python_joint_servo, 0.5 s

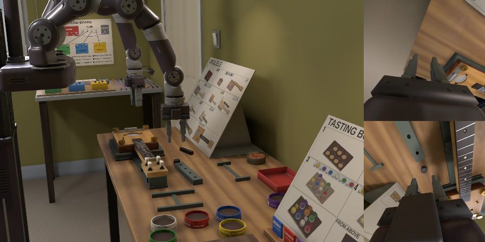R joints 16 50 33 73 1 23 83, 469 -302 97, 0 1 -100, -98 18 1, 38. L joints -2 30 47 87 0 16 -163, 413 177 137, 0 0 -100, 26 -96 0, 34. Torso joints 849. Base. Camera 86 -1830 549, 25 94 -24, 96 -26 -3
right.servo_j([0.276, 0.879, 0.576, 1.283, 0.022, 0.408, 1.453])
right.gripper.move(0.038)
left.servo_j([-0.034, 0.521, 0.820, 1.522, 0.001, 0.276, -2.842])
left.gripper.move(0.034)
torso.move(0.849)
base.move(0.000, 0.000, 0.000)

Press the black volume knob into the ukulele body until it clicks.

right.servo_j([0.272, 0.942, 0.569, 1.234, 0.023, 0.401, 1.457])
